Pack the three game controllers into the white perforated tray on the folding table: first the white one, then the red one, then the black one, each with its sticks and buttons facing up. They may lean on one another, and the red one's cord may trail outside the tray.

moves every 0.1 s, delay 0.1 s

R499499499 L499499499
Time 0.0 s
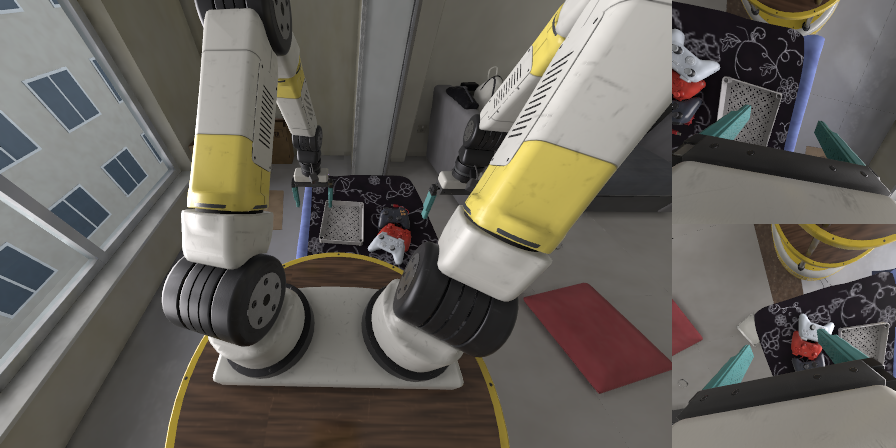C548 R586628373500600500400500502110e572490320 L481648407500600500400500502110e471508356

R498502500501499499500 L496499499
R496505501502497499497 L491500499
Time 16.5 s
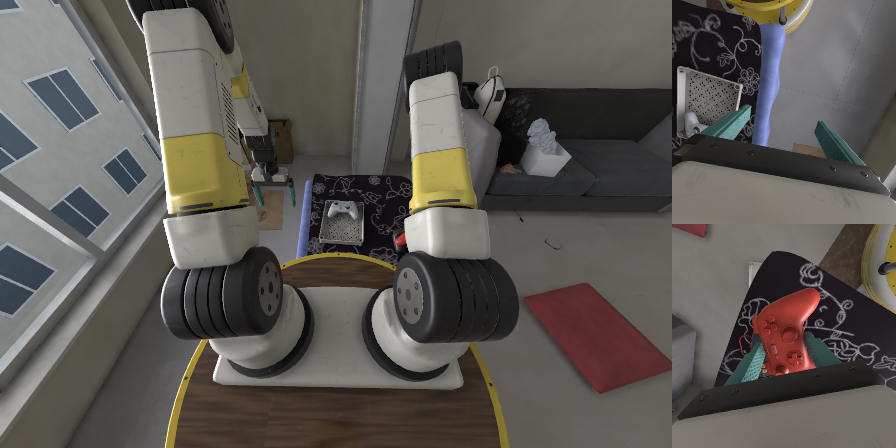C548 R586683389519596519430527434068e546534373 L446648407500600500400500502110e449508355

R466500509500516499500
R458499515500515499500
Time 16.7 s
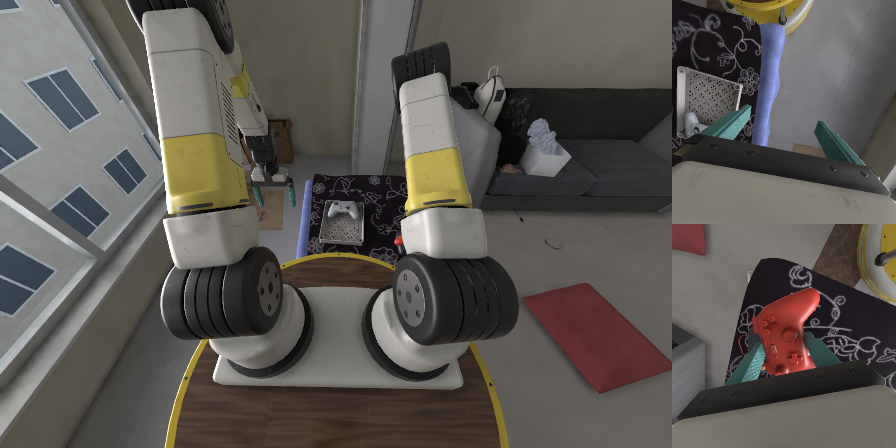C548 R583684388522596517423528443068e539534373 L446648407500600500400500502110e449508355

R457499517501515499500
R457500517501515499500
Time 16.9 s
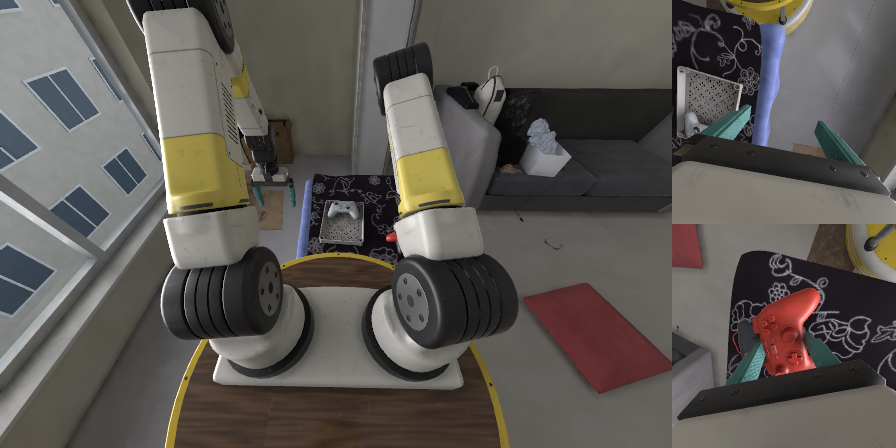C548 R574684391525596514417529453068e531534372 L446648407500600500400500502110e450508355

R457500516501515499500
R456500515501515499500
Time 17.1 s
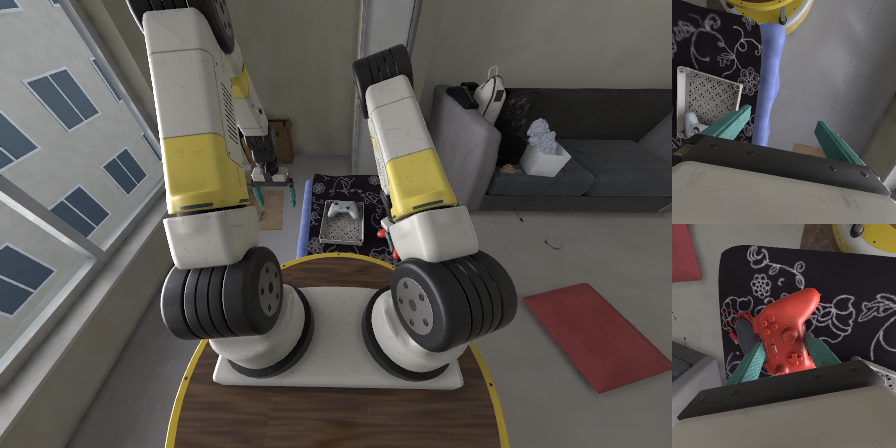C548 R564684395527596511412530463068e521535371 L446648407500600500400500502110e450508355

R455500515501515499500
R454500515500515499500
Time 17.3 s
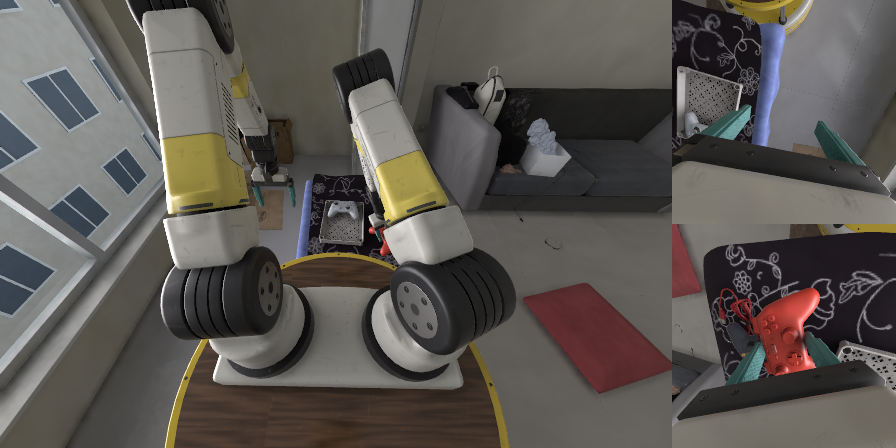C548 R554684399529595508408531475068e512537369 L446648407500600500400500502110e450508355

R453500515500515499500
R453500516501514498500
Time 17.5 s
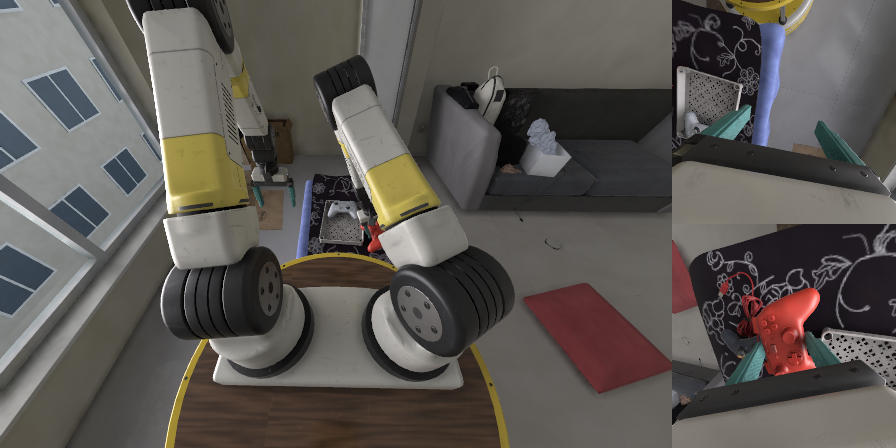C548 R544684402531595505406531486068e504539367 L446648407500600500400500502110e450508355

R456500518501513498500
R467500525501511499500
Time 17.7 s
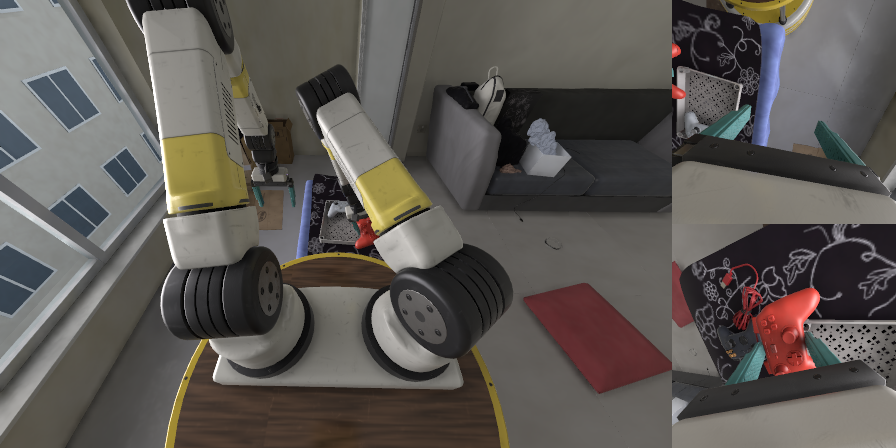C548 R533685406533594501406533497068e496543365 L446648407500600500400500502110e450508355

R480501530500507500500
R493504527500503500500
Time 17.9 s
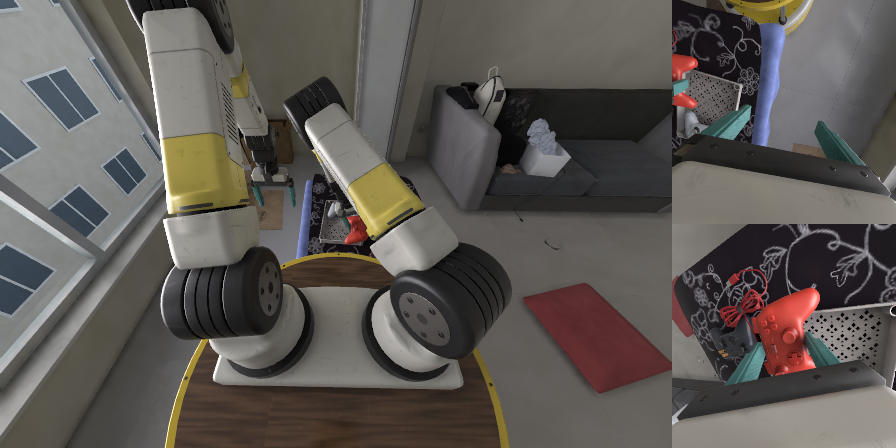C548 R526685412534594499406534505068e492547364 L446648407500600500400500502110e450508355

R501506520
R503505512
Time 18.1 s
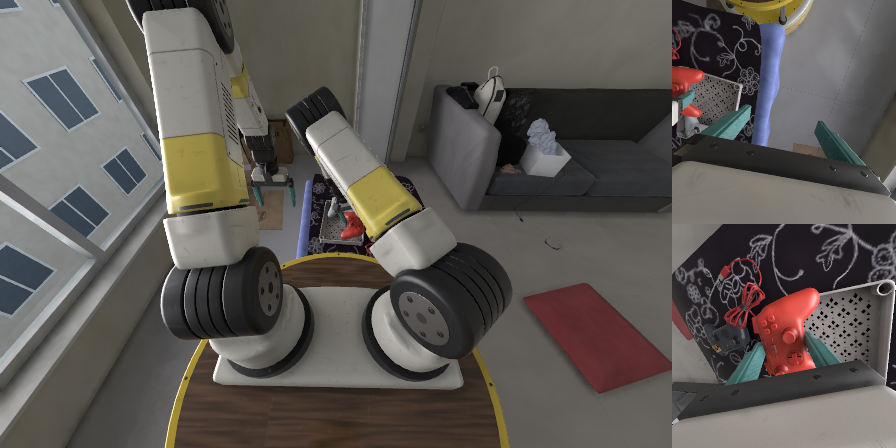C548 R523686418534594497406534508068e492552366 L446648407500600500400500502110e450508355

R502503505
R502501501
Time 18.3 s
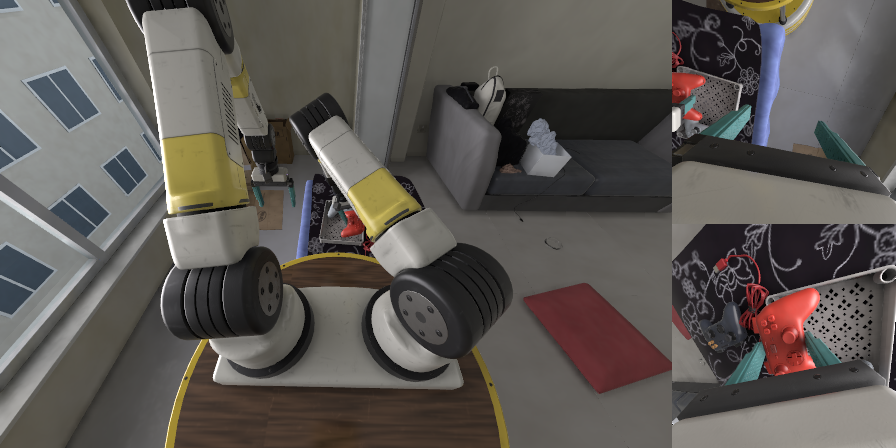C548 R524688421534594497406534508068e493555367 L446648407500600500400500502110e450508355

hold
hold
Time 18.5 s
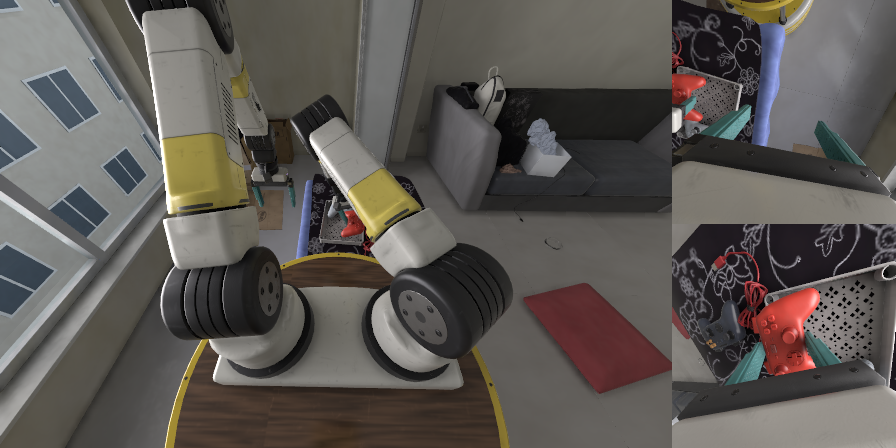C548 R524688421534594497406534508068e494555367 L446648407500600500400500502110e450508355

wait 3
R501499500
hold
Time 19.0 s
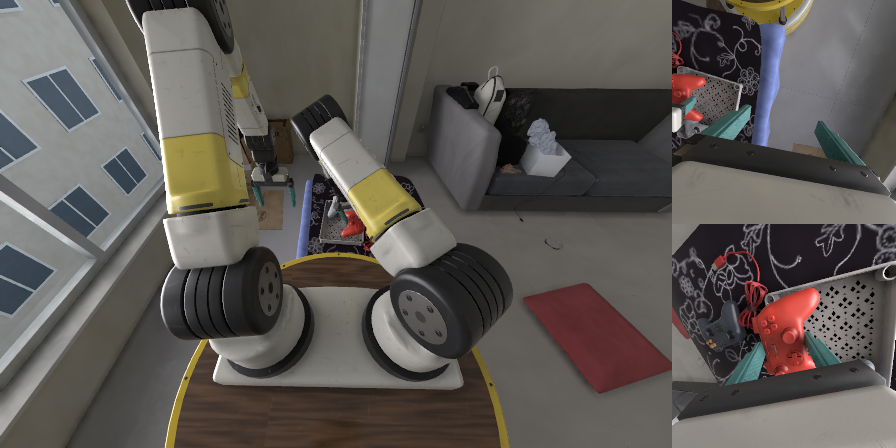C548 R524688421534594497406534508068e494555367 L446648407500600500400500502110e450508355

hold
hold
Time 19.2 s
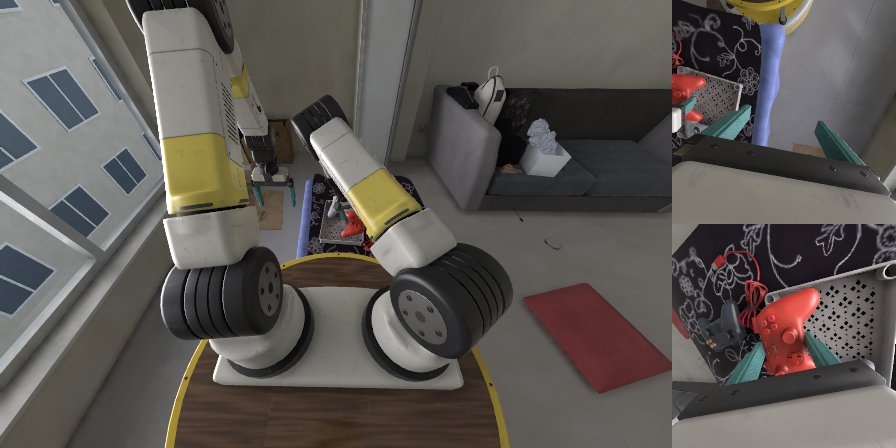C548 R524688422534594497406534508068e494555368 L446648407500600500400500502110e450508355

R501502499500501500500
R501506499500501499500
R501510500
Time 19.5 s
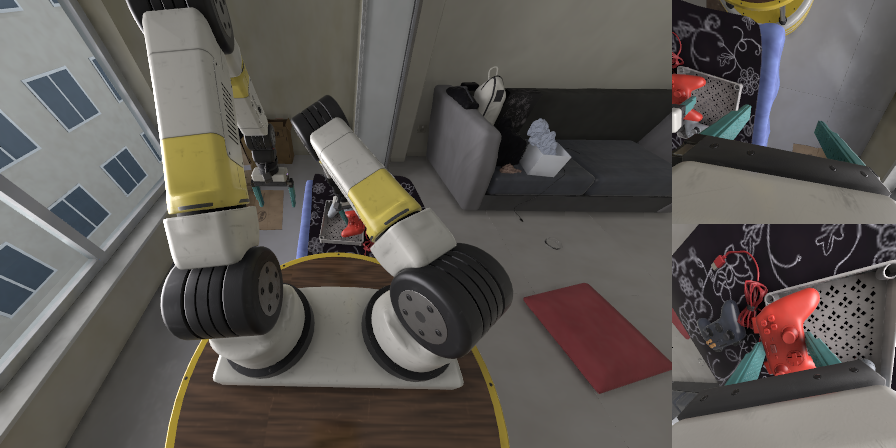C548 R524689422534594497406534508068e494556368 L446648407500600500400500502110e450508355

R500512500
R500511499
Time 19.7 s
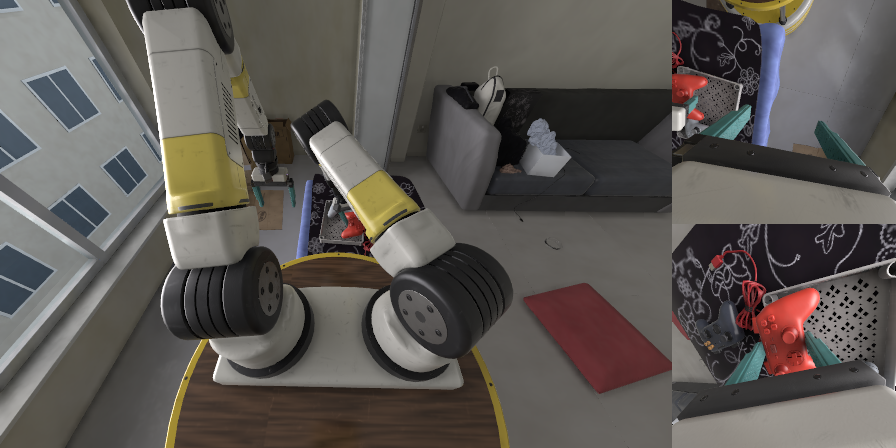C548 R524691422535594497407535509068e493558368 L446648407500600500400500502110e450508355

R500509499
R500506499
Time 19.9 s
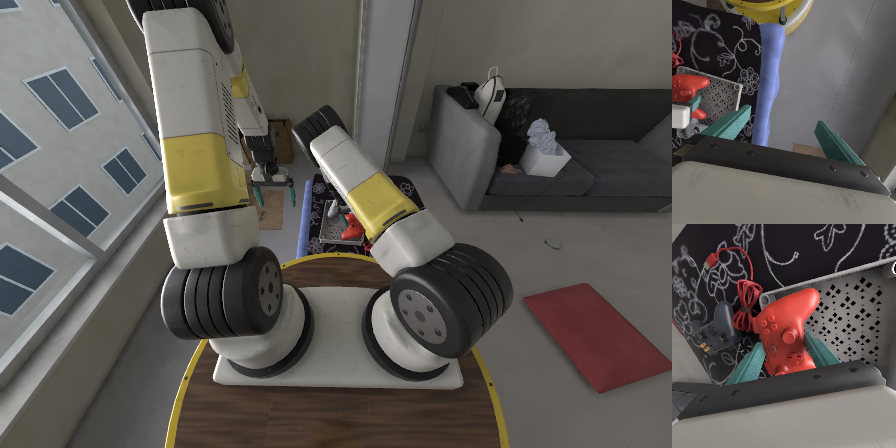C548 R524694422535594497407535509068e493561368 L446648407500600500400500502110e450508355

R501504499500500500512
hold
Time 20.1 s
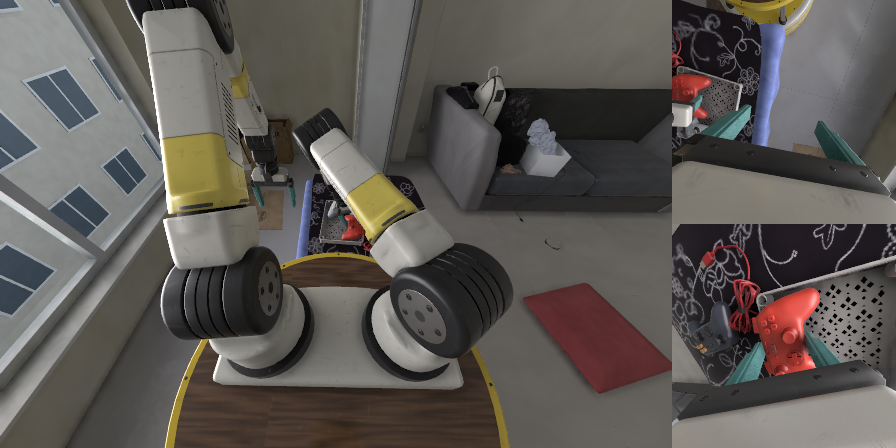C548 R524696422535594497407535509068e493562369 L446648407500600500400500502110e450508355

hold
R500499499
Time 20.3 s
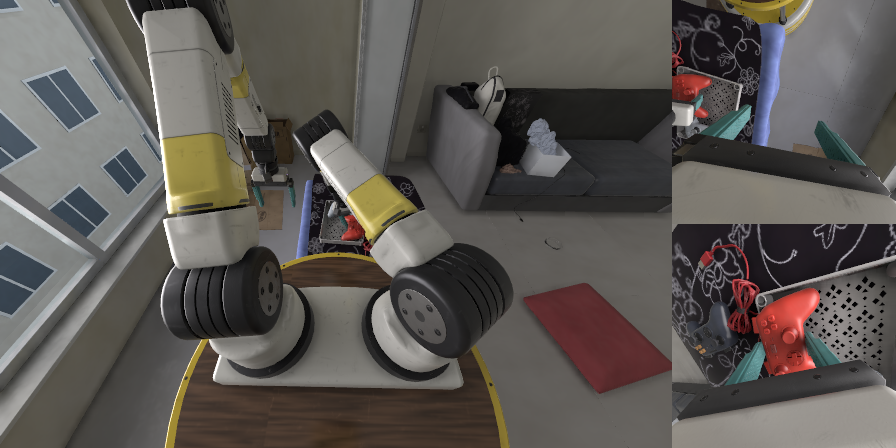C548 R524696422535594497407535509068e493563369 L446648407500600500400500502110e450508355

hold
hold
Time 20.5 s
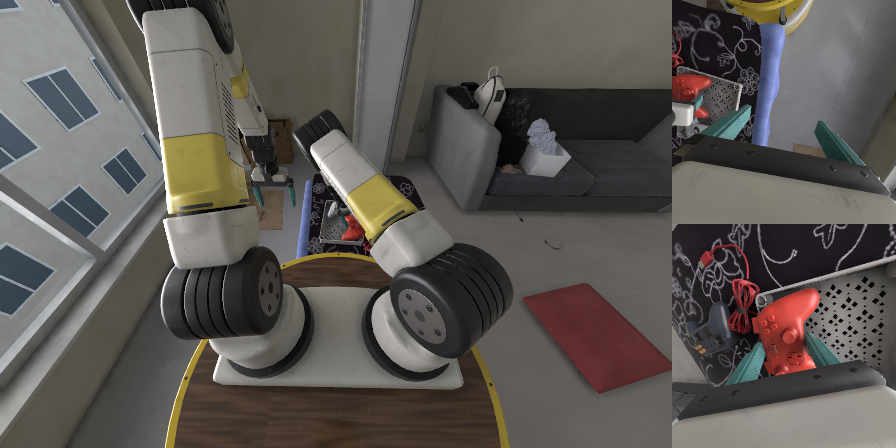C548 R524696422535594497407535509079e493563369 L446648407500600500400500502110e450508355

hold
hold
R498493500
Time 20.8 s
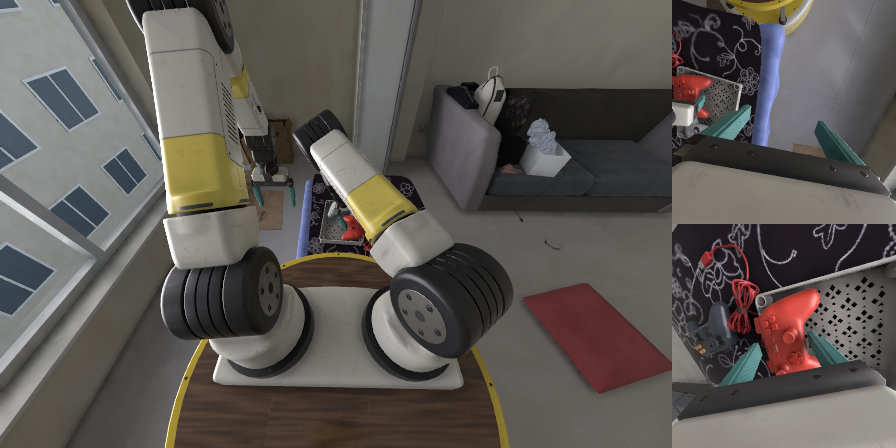C548 R524696422535594497407535509080e493563369 L446648407500600500400500502110e450508355

R495485500
R491473500
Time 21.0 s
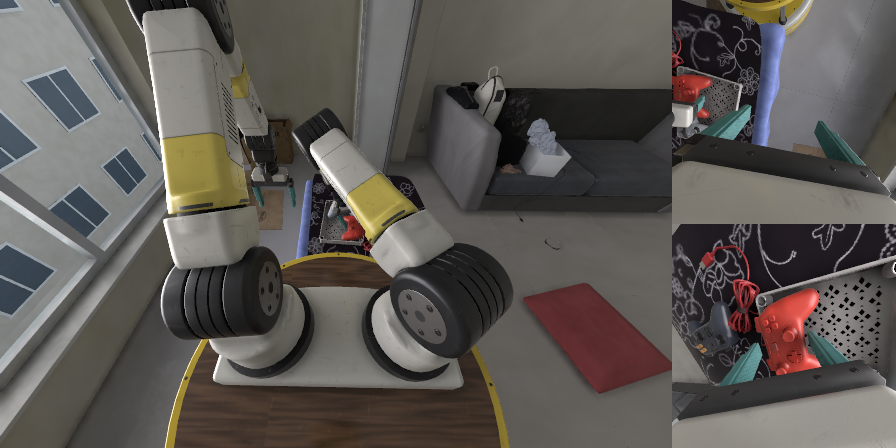C548 R523694422535594497407535509080e493562369 L446648407500600500400500502110e450508355

R490464500500501501503
R499463498502507502500
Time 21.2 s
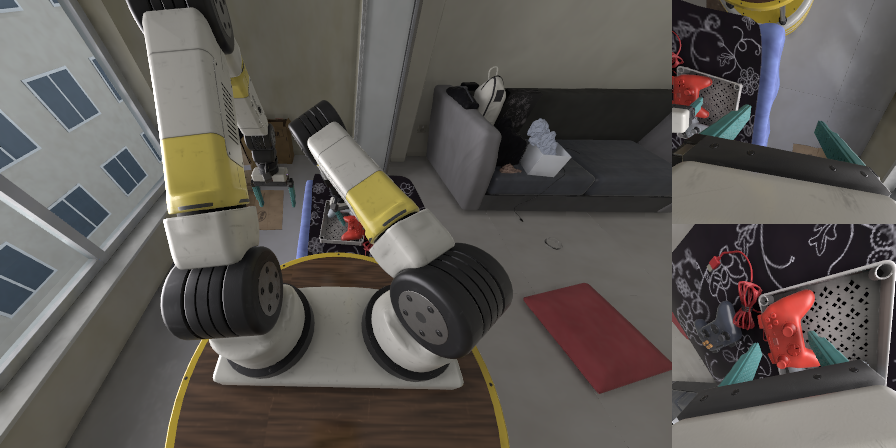C548 R521688422535594497407535509080e492558367 L446648407500600500400500502110e450508355

R512469496504515503500
R525483494506522505500
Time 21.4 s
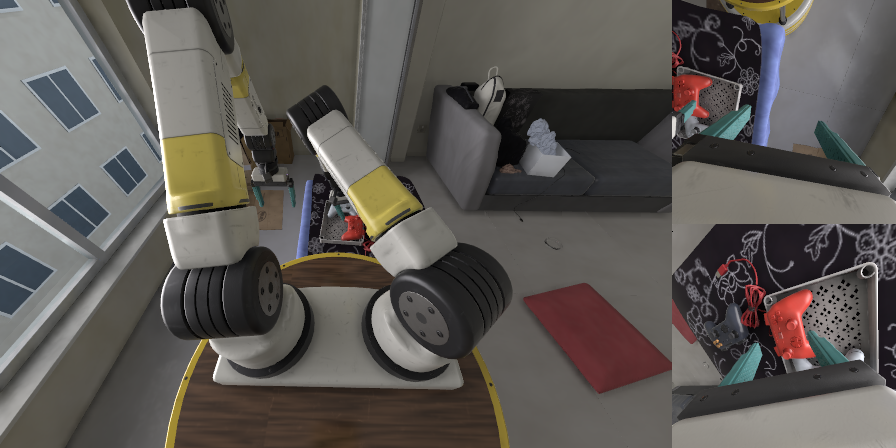C548 R522680422533594497407533517080e493550366 L446648407500600500400500502110e450508355

R533495493507526507505
R535501493508528507500
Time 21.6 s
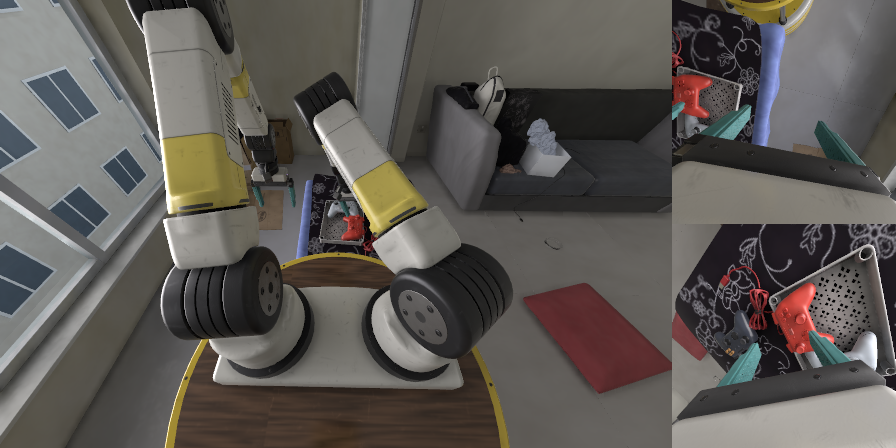C548 R528677420528596496411528535085e497545366 L446648407500600500400500502110e450508355

R533502494508529507500
R535503493507529507500
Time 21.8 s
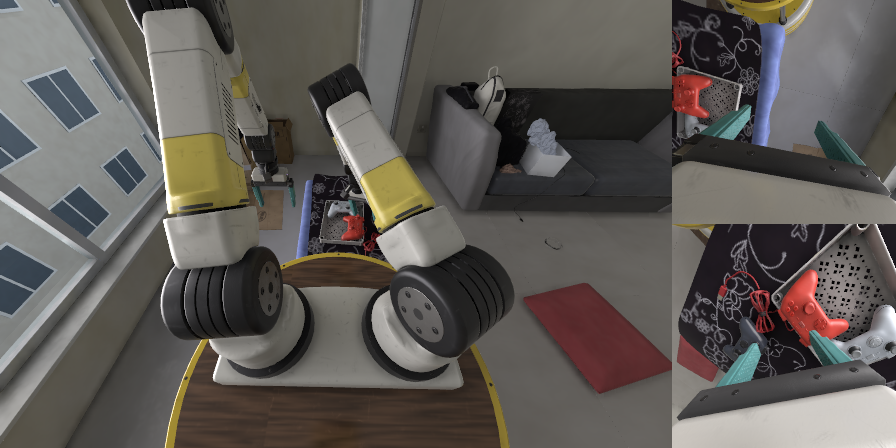C548 R535678419522597497419520556085e503542368 L446648407500600500400500502110e450508355

R538504493506530507500
R542506492505530507500
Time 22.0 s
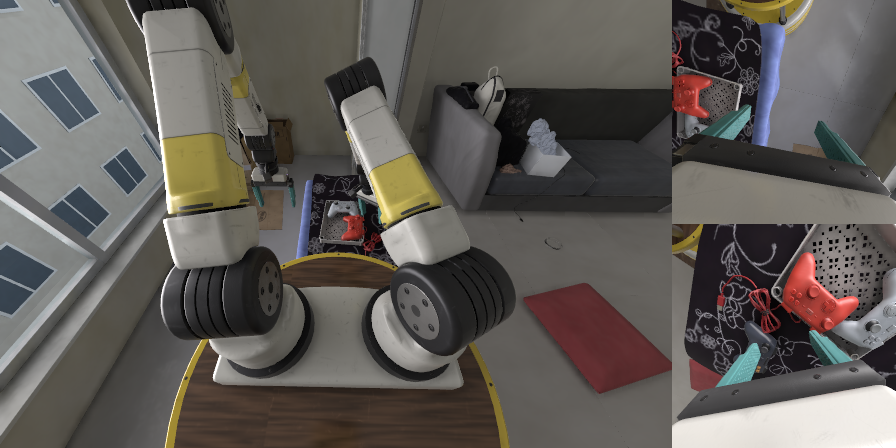C548 R543679418516599497434513574085e511540370 L446648407500600500400500502110e450508355

R544506492504529508503
R543507491503527507500
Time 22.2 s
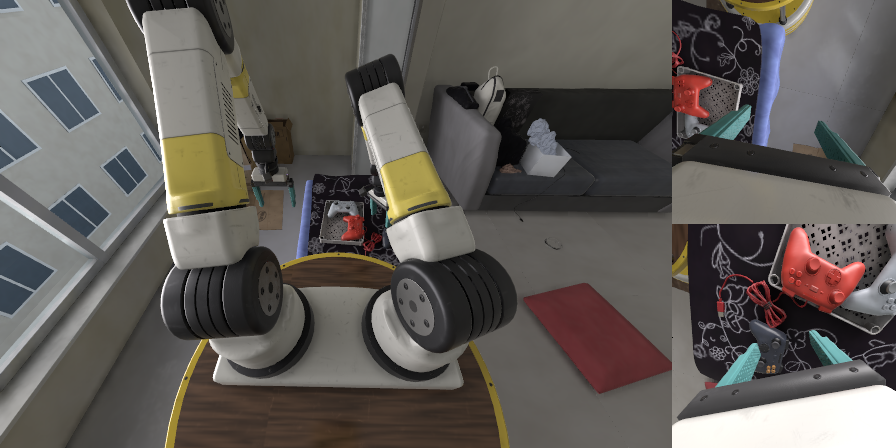C548 R553680416510599498452507587085e521539373 L446648407500600500400500502110e450508355

R541506492503524506500
R531505494502518505500
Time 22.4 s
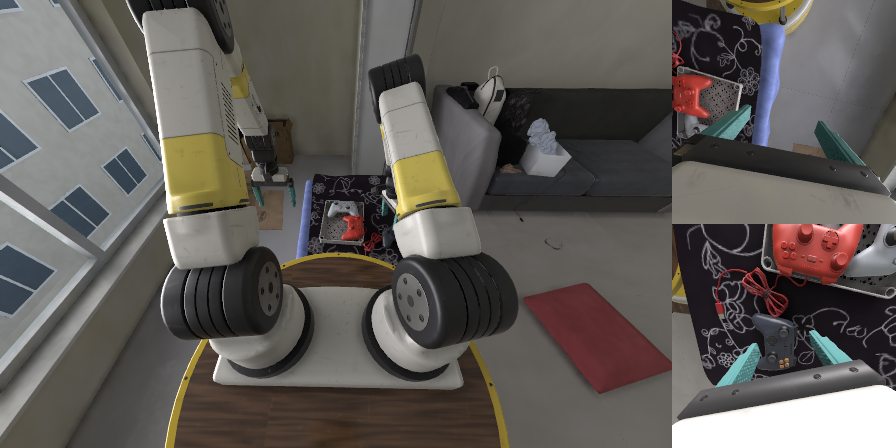C548 R562682415505600498471503596085e531539374 L446648407500600500400500502110e449508355

R522503496501512503500
R512502498501506502500
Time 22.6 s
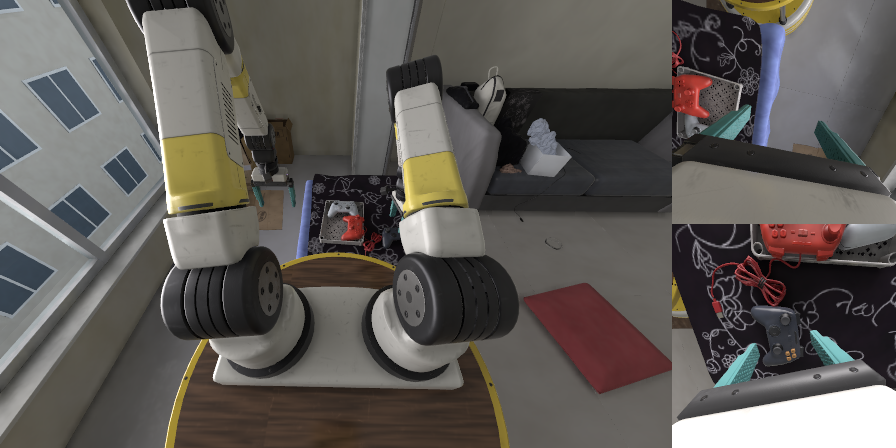C548 R568683414501600499483501598088e540539375 L446648407500600500400500502110e449508355

R506500498501503501500
hold
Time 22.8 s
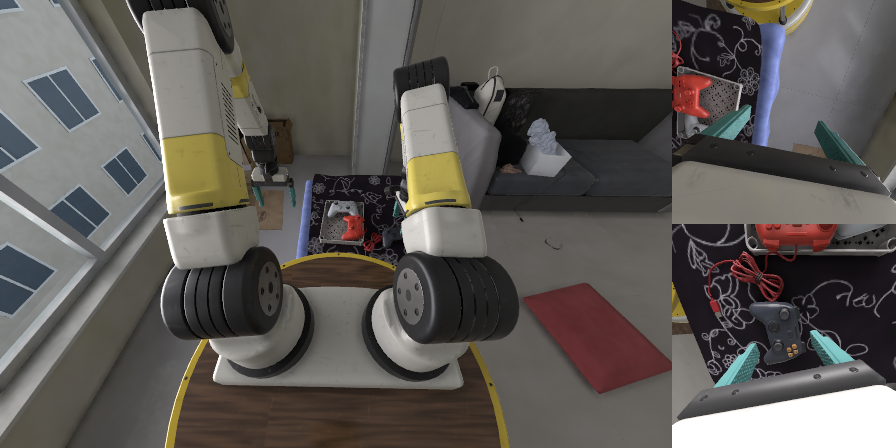C548 R571683413500600500487500599088e544540375 L446648407500600500400500502110e449508355

hold
R500500500
hold
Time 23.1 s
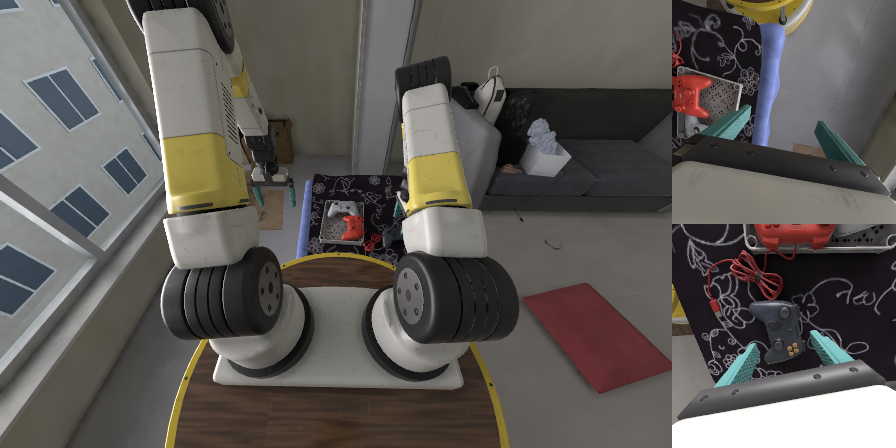C548 R571683413500600500487500599088e544539375 L446648407500600500400500502110e449508355

hold
R500499499
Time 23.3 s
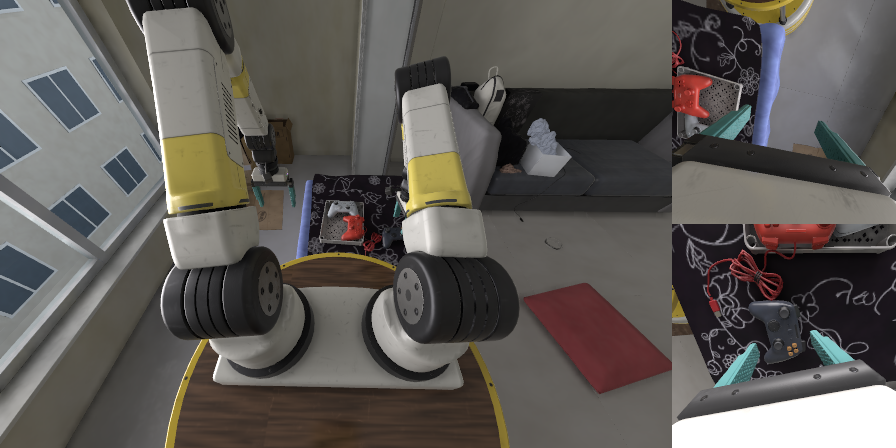C548 R571683413500600500487500599088e544540375 L446648407500600500400500502110e449508355

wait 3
R499499499
hold
hold
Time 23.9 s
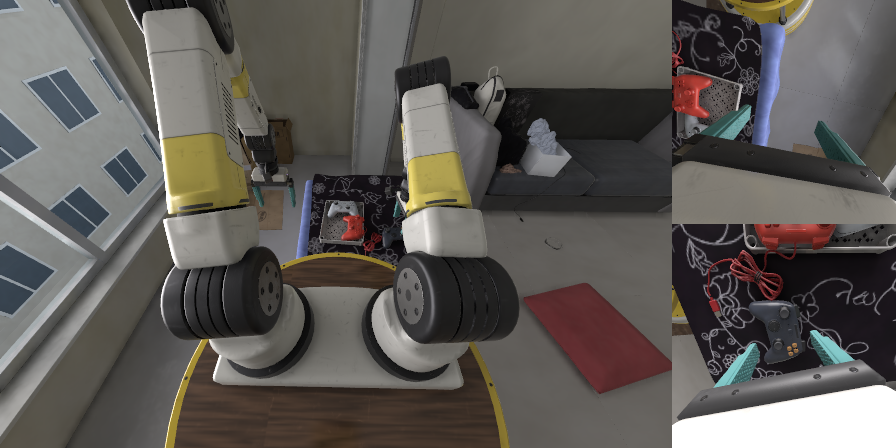C548 R571683413500600500487500599088e544540375 L446648407500600500400500502110e449508355

hold
R500504499
R500511499
